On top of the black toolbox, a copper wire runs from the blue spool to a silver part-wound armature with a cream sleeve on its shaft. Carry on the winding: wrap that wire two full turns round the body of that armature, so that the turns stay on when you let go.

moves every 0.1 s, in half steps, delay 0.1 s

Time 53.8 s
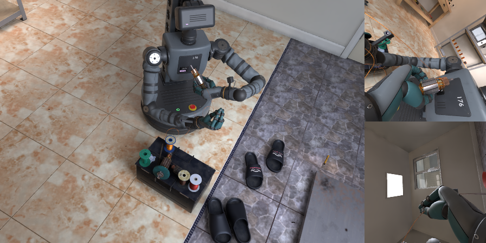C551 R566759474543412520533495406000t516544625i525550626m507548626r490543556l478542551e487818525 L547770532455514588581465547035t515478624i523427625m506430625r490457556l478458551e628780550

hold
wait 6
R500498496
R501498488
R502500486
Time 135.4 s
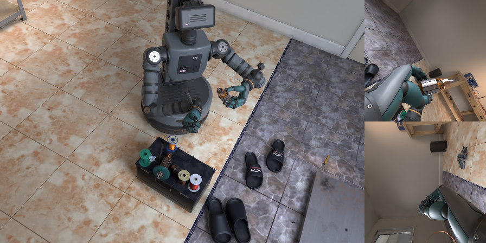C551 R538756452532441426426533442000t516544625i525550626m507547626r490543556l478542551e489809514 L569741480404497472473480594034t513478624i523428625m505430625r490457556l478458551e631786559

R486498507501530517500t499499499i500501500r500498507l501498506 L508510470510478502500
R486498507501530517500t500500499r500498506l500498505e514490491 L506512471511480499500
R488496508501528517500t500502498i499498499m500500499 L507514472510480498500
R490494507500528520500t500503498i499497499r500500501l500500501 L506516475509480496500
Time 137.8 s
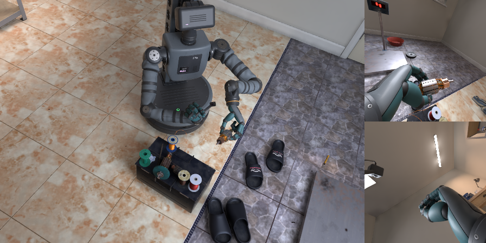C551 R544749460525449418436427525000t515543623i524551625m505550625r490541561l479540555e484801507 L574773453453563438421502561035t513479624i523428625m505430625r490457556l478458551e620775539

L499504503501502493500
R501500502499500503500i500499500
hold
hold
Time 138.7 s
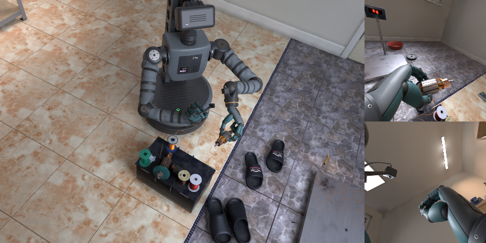C551 R546750460530451418442422524000t516543623i524552626m506551625r490541561l479540555e482801507 L575775453456568440423506563035t513479624i523428625m505430625r490457556l478458551e620775539

R497534508510492522500t500476501i501521500m500521501r500499505
R496542511511490528500i500516499m500515499r500499503l500500502
R496544511512488530500t500493500i499508499m500507499
R497542508513488527500e444486509
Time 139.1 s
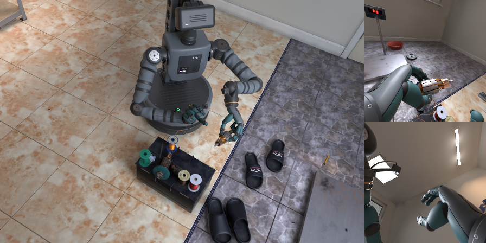C551 R546759461543464417456412515040t516519624i525573626m506574626r491540566l478540558e472802509 L574775453456568440423506563035t513479624i523428625m505430625r490457556l478458551e620775539

R497542508513490527500l501499501
R497540508511490528500t499501500i499499500
R500544509512488530500
R502542508514488529500
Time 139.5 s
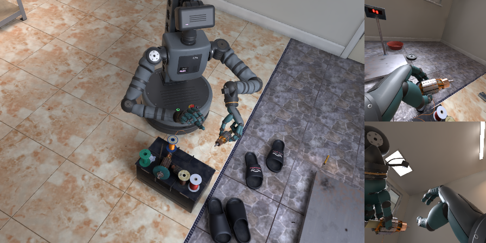C551 R546769463556483419475403503041t515519624i524575626m506575626r491540566l479539559e461799511 L574775453456568440423506563035t513479624i523428625m505430625r490457556l478458551e620775539

R508542507513490527500
R514542507511490528500
R519542507512488530500
R522540505514488529500
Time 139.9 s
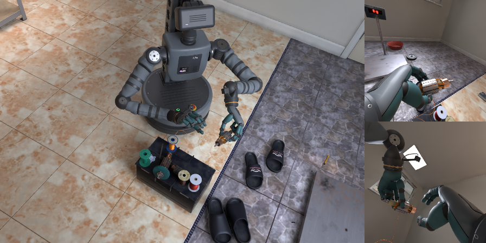C551 R548780465564504423497400493040t515519624i524574626m506575626r491540566l479539559e453796513 L574775453457568440423506563035t513479624i523428625m505430625r490457556l478458551e620775539

R529540506513490527500
R533542504511490528500
R536542505512488530500e508486485
R533538504512490525500
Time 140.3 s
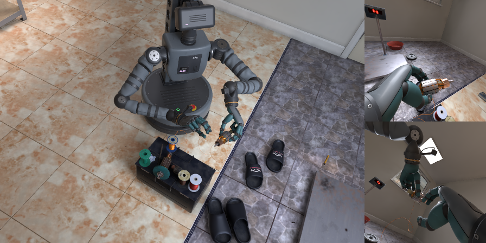C551 R555790466567525430520403484040t515519624i524574626m506575626r491540566l479539559e452794513 L574775453457568440423506563035t513479624i523428625m505430625r490457556l478458551e620775539

R526528503509492520500
R515518504506496513500
R506506504503498505500
R501500502
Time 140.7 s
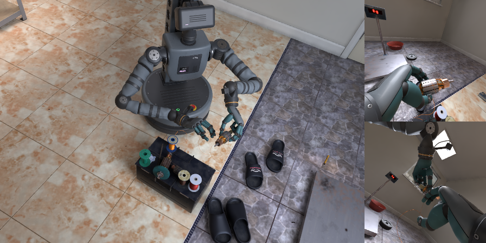C551 R560796467566538435533408480040t515519624i524574626m506575626r491540566l479539559e454791510 L574775453457568440423506563035t513479624i523428625m505430625r490457556l478458551e620775539

hold
hold
hold
R509504491
R520508482
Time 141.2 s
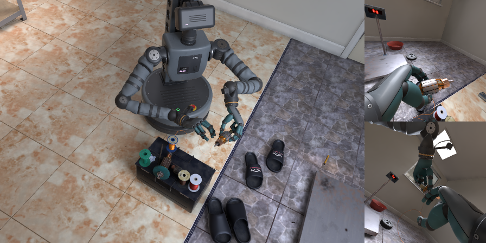C551 R560796466566538435533408480040t515519624i524574626m506575626r491540566l479539559e454791510 L574775453457568440423506563035t513479624i523428625m505430625r490457556l478458551e620775539

R526512476
R529512473t500502500i500497500m501497500
R527512474t500505500i500495500m501495500
R525510477i500494500m500495500
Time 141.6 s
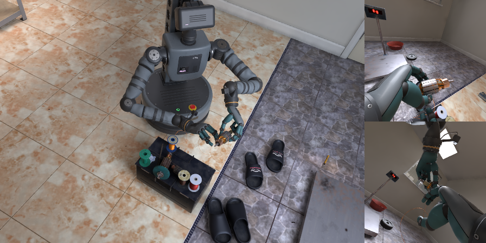C551 R566799461566538435533408480038t515520624i523572626m506573626r491540566l479539559e460793508 L574775453457568440423506563035t513479624i523428625m505430625r490457556l478458551e620775539

R516508483t500504500i500494500m500494500
R509504491t500503500i500494500m500494500
R505502496t500503500i500494500m500494500
Rt500504500i500494500m500494500
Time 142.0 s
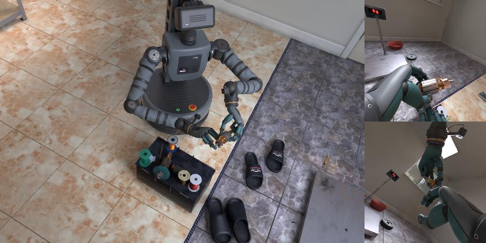C551 R569801457566538435533408480025t515525624i524565626m507566626r491540566l479539559e465795507 L574775453457568440423506563035t513479624i523428625m505430625r490457556l478458551e620775539

Rt500504500i500494500m500494500
Rt500504500i500494500m500494500
Rt500504500i500494500m500494500
Rt500504500i500494500m500494500
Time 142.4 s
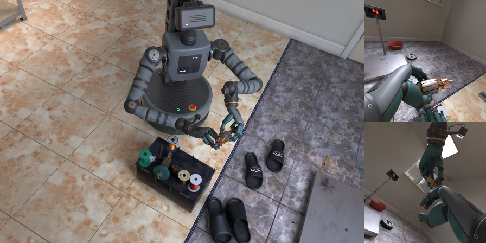C551 R570801457566538435533408480013t515530624i524557626m506558626r491540566l479539559e465795507 L574775453457568440423506563035t513479624i523428625m505430625r490457556l478458551e620775539

Rt500505500i500494499m500494499
Rt500505500m500495499
Rt500505500m500497500
Rt500505500i500499500
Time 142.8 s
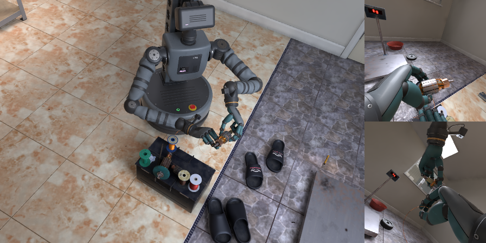C551 R570801457566538435533408480001t515535624i524551625m507551625r491540566l479539559e465795507 L574775453457568440423506563035t513479624i523428625m505430625r490457556l478458551e620775539

R498498501499500503500t500505500 L501496502
R497496499494500505500t500505500 L505492502502498504500
R496496497489500510500t500502499m500499499 L512486503504496509500
R496496495485500514500t500506498i499497499m499497498r499501499l500500499 L521478503505494515500
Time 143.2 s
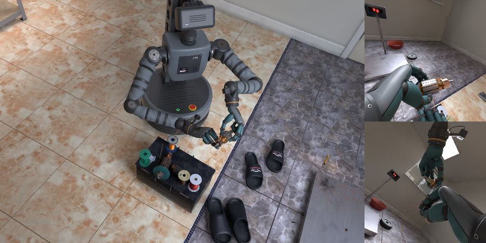C551 R569801457565538434537408484000t515540625i524551625m507551626r491540566l479539559e464794506 L576774454455567441422502562035t513479624i523428625m506430625r490457556l478458551e620774539

R495496494480498518500t501510496i498494498m499495497r500500497l500500497 L526476503507492519500
R493494494476498520500t501511496m499493497r500500497 L529476504509492520500
R493494494476500520500m500494498r500500497l501500497 L527478505509492520500
R493496494476500520500r500500497l501501498 L527480505509490518500
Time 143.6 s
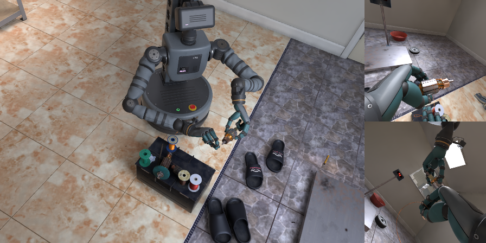C551 R568800455561535429548412497000t515542624i523550625m506549624r490540563l479539557e463792506 L581770454450564442419489558035t513479624i523428625m505430625r490457556l478458551e621773540

R492496493476498520500r500500497l501501498 L526482503509490518500
R492496493476498520500r500500497l500500498e495480494 L528482502509492520500
R493496494476500520500r500500497l500500498e495480494 L527484505509492520500
R491496495478500519500r500501497l500500498 L528486507508490521500
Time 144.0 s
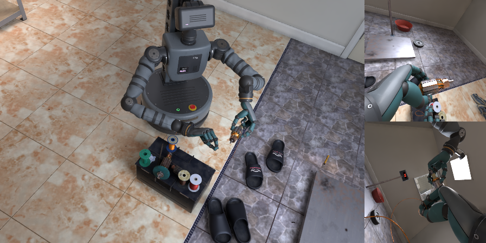C551 R566799453556531423561422513000t515542624i523550625m506548625r491540559l479540554e462788505 L586767455444561443418472551035t513478624i523428625m505430625r490457556l478458551e622771540

R491498495478498519500l500501498 L528488507507490519500
R491498495476498520500 L528492507509492518500
R490498494476500520500r499501499 L525492506509492520500
R488498494478500519500l500501499 L525492506509492520500
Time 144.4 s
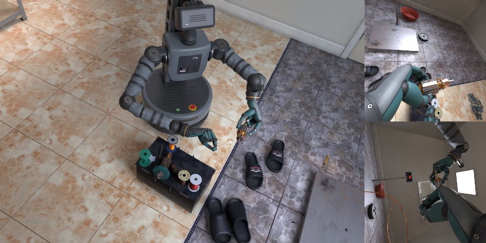C551 R564799451552524418573437528000t515542624i523550625m506548625r490541557l479541552e459784504 L593765456438555443421455542035t513478624i523428625m505430625r490457556l478458551e624770541

R488498494478498519500r499502499 L524494509509492518500
R489498496476498520500 L524496509509490518500
R488500494476500520500 L524498509509490520500
R488500494478500519500 L526498508508492521500
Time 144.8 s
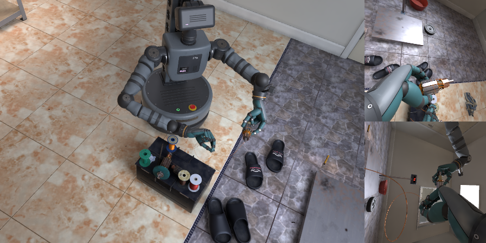C551 R562798450550518415580452537000t515542624i523550625m506548625r490542556l478542551e458782504 L597764457435550443426442534035t513478624i523428625m505430625r490457556l478458551e624770542

R489500496478498519500r500501500 L526502508507492519500
R488500497476498520500 L526506508509490518500
R487500495476500520500 L526508508509490520500
R488500497478500519500e495484498 L526514508509492520500e509504509
